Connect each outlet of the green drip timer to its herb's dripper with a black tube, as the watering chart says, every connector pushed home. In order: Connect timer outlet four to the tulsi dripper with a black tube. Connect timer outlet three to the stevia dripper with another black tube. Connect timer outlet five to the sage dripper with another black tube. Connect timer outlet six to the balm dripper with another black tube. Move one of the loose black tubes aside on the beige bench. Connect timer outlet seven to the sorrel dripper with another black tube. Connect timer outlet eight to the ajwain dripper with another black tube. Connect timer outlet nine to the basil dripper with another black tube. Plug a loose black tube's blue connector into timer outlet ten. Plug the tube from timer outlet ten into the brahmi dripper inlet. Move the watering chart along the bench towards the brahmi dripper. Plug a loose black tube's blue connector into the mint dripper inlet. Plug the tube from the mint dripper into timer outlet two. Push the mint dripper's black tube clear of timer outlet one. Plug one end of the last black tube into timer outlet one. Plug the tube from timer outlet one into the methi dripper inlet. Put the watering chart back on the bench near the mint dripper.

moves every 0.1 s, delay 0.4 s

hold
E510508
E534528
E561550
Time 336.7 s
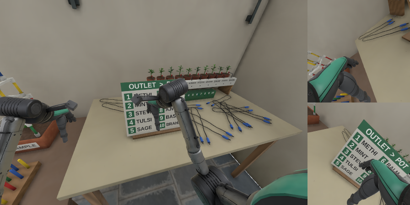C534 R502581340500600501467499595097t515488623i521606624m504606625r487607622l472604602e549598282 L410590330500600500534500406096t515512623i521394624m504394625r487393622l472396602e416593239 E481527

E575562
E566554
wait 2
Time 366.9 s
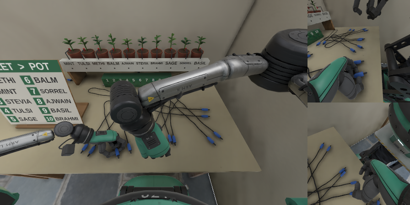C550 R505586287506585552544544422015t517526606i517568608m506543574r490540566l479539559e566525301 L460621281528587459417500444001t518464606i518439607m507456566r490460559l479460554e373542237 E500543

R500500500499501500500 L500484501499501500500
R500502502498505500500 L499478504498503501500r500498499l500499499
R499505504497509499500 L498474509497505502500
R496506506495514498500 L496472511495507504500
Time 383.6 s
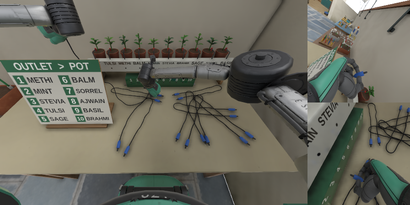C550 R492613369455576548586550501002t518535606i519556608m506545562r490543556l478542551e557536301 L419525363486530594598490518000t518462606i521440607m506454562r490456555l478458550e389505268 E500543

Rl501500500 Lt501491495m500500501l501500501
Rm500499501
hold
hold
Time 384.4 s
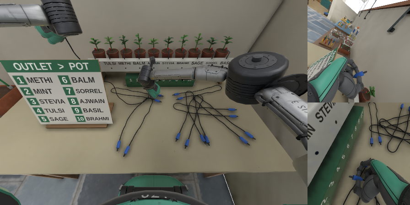C550 R492614369455575548586550501002t518534607i524556608m506545562r490543555l478542550e556537301 L418525363486531594598490518001t519463606i519440607m506454562r489456555l478458551e388506268 E500543

R503503512496499501500t503508496i497492495
R503503512496500501500
R503503511497500501500t502507497i500493496
R502501509i501493497
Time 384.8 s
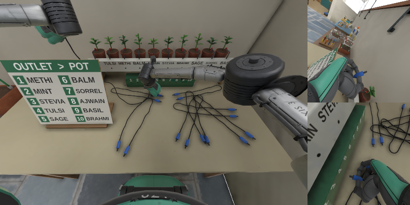C550 R493614372455577546586551499002t518534607i522556608m506545562r490543556l478542550e555537301 L418525363486531594598490518001t519463606i519440607m506454562r489456555l478458551e388506268 E500543

R501500507499500500500
R501499506t500507497
R500499504
R499498503
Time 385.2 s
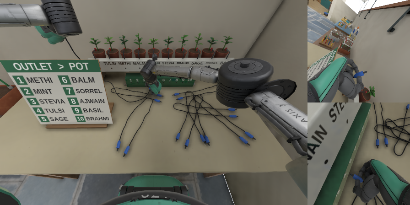C550 R494616376454579541586552497003t520534607i519557608m506545562r489543556l478542551e551540301 L418525363486531594598490518001t519463606i519440607m506454562r489456555l478458551e388506268 E500543

R500496502t501508496i501492495
R500495502t501509496i501491495
R500494502t501510495i502490494
R499494502t501512494i503489493
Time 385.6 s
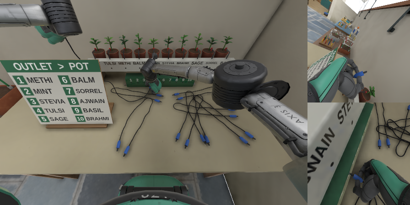C550 R494616378454579540586552497003t519534607i519557609m506545562r489543556l478542551e549541301 L418525363486531594598490518001t519463606i519440607m506454562r489456555l478458551e388506268 E500543

R499493503t501513494i503488492
R499493504i500486491
R499493503i499485490
R500496501i503486492
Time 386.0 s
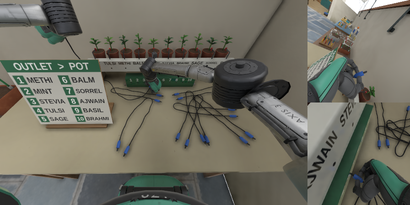C550 R494615378454579540586551496003t520534606i519557609m506545562r489543556l478542551e549540301 L418525363486531594598490518001t519463606i519440607m506454562r489456555l478458551e388506268 E500543

Rt502511495i503488492
Rt501512494i503486491
hold
hold
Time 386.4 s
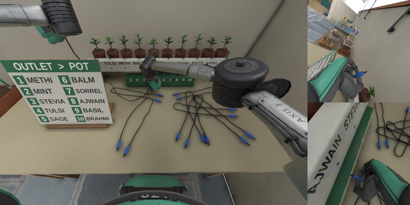C550 R493613379454579540586552496002t519535606i518557609m506545562r489543556l478542551e548539301 L418525363486531594598490518001t519463606i519440607m506454562r489456555l478458551e388505268 E500543

hold
hold
hold
R500498503t501514493i503483489
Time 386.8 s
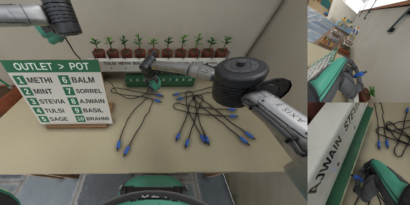C550 R493613379454579540586552496002t519535606i518558609m506545562r489543556l478542551e548539301 L418525363486531594598490518001t519463606i519440607m506454562r489456555l478458551e388506268 E500543

R500498505t502520488i505478483m500500501l501499500
R500498507t502521487i505477482
R499497508
R499497510
